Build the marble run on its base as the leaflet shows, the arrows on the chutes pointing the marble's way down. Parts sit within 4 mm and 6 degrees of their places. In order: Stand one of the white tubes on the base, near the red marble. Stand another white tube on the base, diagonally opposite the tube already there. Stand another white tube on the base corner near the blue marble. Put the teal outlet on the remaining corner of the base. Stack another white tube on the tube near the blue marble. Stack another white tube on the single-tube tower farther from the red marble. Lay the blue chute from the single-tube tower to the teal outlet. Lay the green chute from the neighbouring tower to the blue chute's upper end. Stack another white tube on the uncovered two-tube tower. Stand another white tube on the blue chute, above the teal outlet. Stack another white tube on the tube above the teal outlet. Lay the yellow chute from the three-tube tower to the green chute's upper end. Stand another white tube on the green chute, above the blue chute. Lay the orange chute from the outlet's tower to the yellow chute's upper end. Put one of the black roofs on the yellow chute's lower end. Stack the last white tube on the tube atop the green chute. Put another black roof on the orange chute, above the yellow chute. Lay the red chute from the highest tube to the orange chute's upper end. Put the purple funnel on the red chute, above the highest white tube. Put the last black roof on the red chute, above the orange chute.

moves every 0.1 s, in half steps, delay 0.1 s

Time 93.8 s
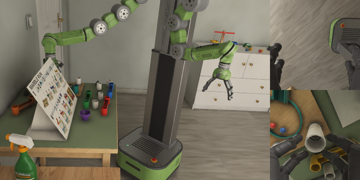C525 R384654601499600500461500408047t519468646i518531647m482524645r482476645e451570635 L630633558500600500421500561126t518574647i518426647m482426647r482574647e580591613

R503478501r500496501
R504462503m500502501
R513446502500498500500
R526442506500494500500
R561456511500476500500
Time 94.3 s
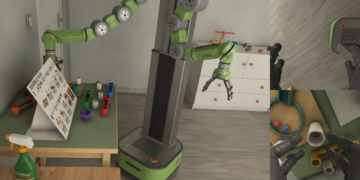C525 R385647601499600500461500408047t518469646i518531647m482530647r482469647e453572636 L630633558500600500421500561126t518574647i518426647m482426647r482574647e580591613

R593478519502458499500
R613498521502440499500
R615508518501428497500
R612516515501420497500
R602518514502418499500
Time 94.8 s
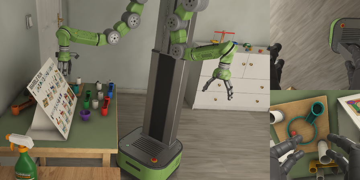C525 R406642605498600500499500400047t518469646i518531647m482531647r482469647e474586644 L630633558500600500421500561126t518574647i518426647m482426647r482574647e580591613

R597518514502418499500
R595516513501420497500
R593516514501420497500
R595518513502420499500
R597518514502420499500
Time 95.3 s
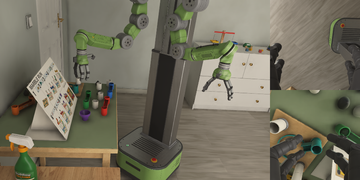C525 R431646608499600500565500424047t518469646i518531647m482531647r482469647e494593653 L630633558500600500421500561126t518574647i518426647m482426647r482574647e580591613

R603518516501420497500
R613520517501424497500
R619520516500430500500
R614520516500446500500
R601518517499464498500
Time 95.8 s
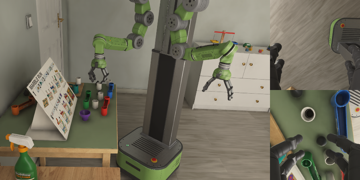C525 R455650612499600500597501477047t518469646i518531647m482531647r482469647e512594667 L630633558500600500421500561126t518574647i518426647m482426647r482574647e580591613

R574514513499482498500
R547510506499492498500
R522506502
R507502501
hold
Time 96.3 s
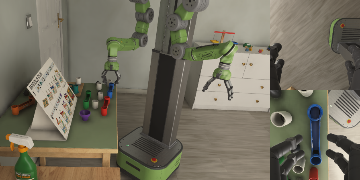C525 R476654614499600500600501501047t518469646i518531647m482531647r482469647e519593678 L631633558500600500421500561126t518574647i518426647m482426647r482574647e580591613

hold
R500522500t500502500i500497500m500497500r500503500
R499544498t500503500i500495499m500495499r500505499
R502558499t500514497i500479494m500479494r500520494
R500554500t500503500i500498500m500499500r500502500
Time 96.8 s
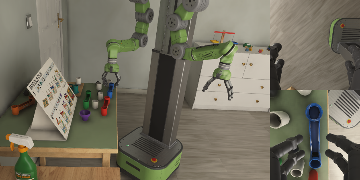C525 R476658614500600500600500500043t518470646i518529646m482528647r482471646e518594678 L631633558500600500421500561126t518574647i518426647m482426647r482574647e580591613

R500540500t500510498i500486497m500487497r500514497
R500524500t500495502i500508503m500509503r500492503
R501512502r500493502
R501508502t500493502i500510502m500510502r500491502
Rt500498501i500504501m500504501r500496501
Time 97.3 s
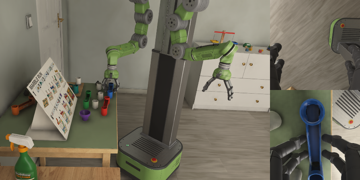C525 R476668614500600500600500501032t518475646i518523646m482523646r482477646e518595678 L630633558500600500421500561126t518574647i518426647m482426647r482574647e580591613

R500502500t500499500m500501500
hold
hold
Rt500504500i500496500m500497500r500504500
Rt500509500i500491500m500491500r500509500
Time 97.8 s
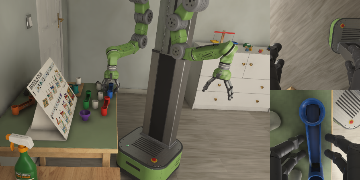C525 R476668614500600500600500500038t518473647i518527647m482527647r482473647e518596678 L630633558500600500421500561126t518574647i518426647m482426647r482574647e580591613

Rt500512500i500488500m500488500r500512500
Rt500509497i500487496m500487496r500513496
Rt500501500i500498500m500498500r500502500
Rt500511496i500484494m500485494r500515494
Rt500524489i500468484m500468484r500532484
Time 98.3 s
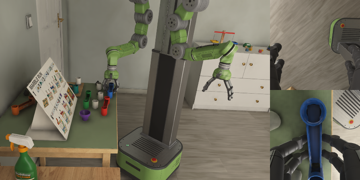C525 R476668614500600500600500500022t518481646i518519647m482519646r482481647e518596678 L630633558500600500421500561126t518574647i518426647m482426647r482574647e580591613

Rt500534481i500455470m500455471r500545470
R498496501i500455470r500544471
R498482501r500543472
R494464501
R470444501
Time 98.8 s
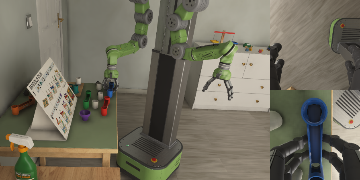C525 R476667614500600500600500501018t518484646i518518646m482518646r482484646e518595678 L630633558500600500421500561126t518574647i518426647m482426647r482574647e580591613

R442434498e485486465 Le500502500
R410436495502498499500
R391446497502496499500
R379460506500496500500
R378468516501496502500
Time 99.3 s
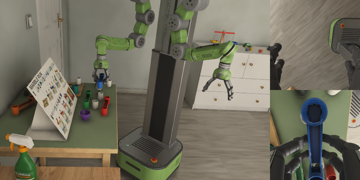C525 R456651614500600500600500502018t518484646i518518646m482518646r482484646e513593668 L631633558500600500421500561126t518574647i518426647m482426647r482574647e580591613

R387474520501496502500
R402478521501496502500
R429484517
R456490511
R481494506
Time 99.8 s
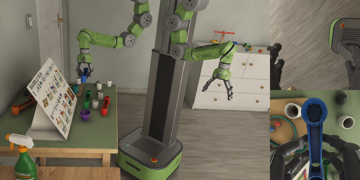C525 R432646617500600500600500505018t518484646i518518646m482518646r482484646e498591658 L630633558500600500421500561126t518574647i518426647m482426647r482574647e580591612

hold
hold
hold
hold
R496502500
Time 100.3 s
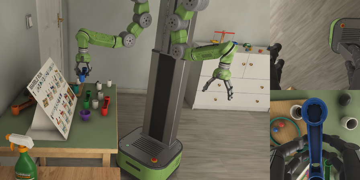C525 R430646618500600500600500505018t518484646i518518646m482518646r482484646e496590657 L630633558500600500421500561126t518574647i518426647m482426647r482574647e580591613

R488504500
R481506499
R479506500500498500500
R478508498
R478508498
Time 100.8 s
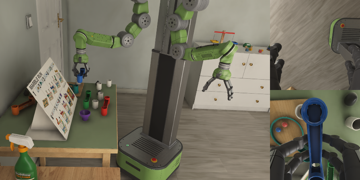C525 R426647618500600500600500506018t518484646i518518646m482518646r482484646e493590656 L630633558500600500421500561126t518574647i518426647m482426647r482574647e580591613

R479510500
R482510501
R484508500
R488508500500498500500
R491508500
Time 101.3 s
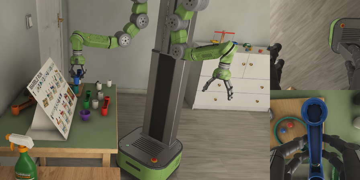C525 R421650617500600500600500506018t518484646i518518646m482518646r482484646e489590654 L630633558500600500421500561126t518574647i518426647m482426647r482574647e580591613

R496508500
R497506502
R498504501
R501508502
R501512502
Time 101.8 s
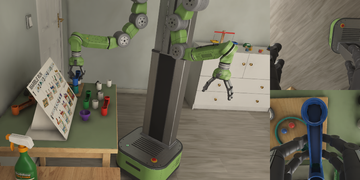C525 R419652617500600500600500507018t518484646i518518646m482518646r482484646e487590653 L630633558500600500421500561126t518574647i518426647m482426647r482574647e580591613

R501516502
R501518502
R503524501
R504530503
R504532503
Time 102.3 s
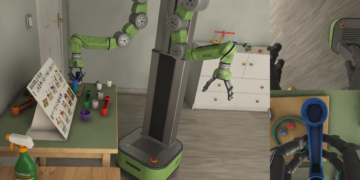C525 R419655617500600500600500507018t518484646i518518646m482518646r482484646e487590653 L631633558500600500421500561126t518574647i518426647m482426647r482574647e580591613

hold
hold
hold
R504516503t500517493i500475489m500475489r500524489
R504504503t500499500i500499500m500499500r500501500
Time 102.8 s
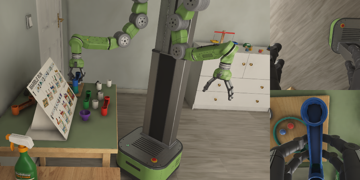C525 R419655617499600500600501507018t518484646i518518646m482518646r482484646e487591653 L631633558500600500421500561126t518574647i518426647m482426647r482574647e580591613

R503504501i500501500m500501500r500499500
R503504501t500499500i500501500m500501500
R504502503t500499500i500501500m500501500r500499500
Rt500498500i500501500m500501500r500498500
Rt500492500i500507500m500507500r500492500
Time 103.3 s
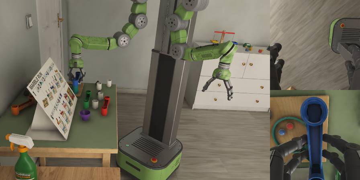C525 R419655617500600500600500507023t518481646i518520646m482520646r482481646e487591653 L630633558500600500421500561126t518574647i518426647m482426647r482574647e580591612

Rt500492500r500492500
Rt500495500i500505500r500494500
hold
R500496500
R501480502
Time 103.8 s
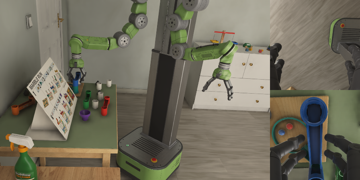C525 R420655617500600500600500507038t518473646i518527647m482527646r482473646e488591653 L630633558500600500421500561126t518574647i518426647m482426647r482574647e580591612

R501462502
R503454501
R503454498
R507458492
R515462478
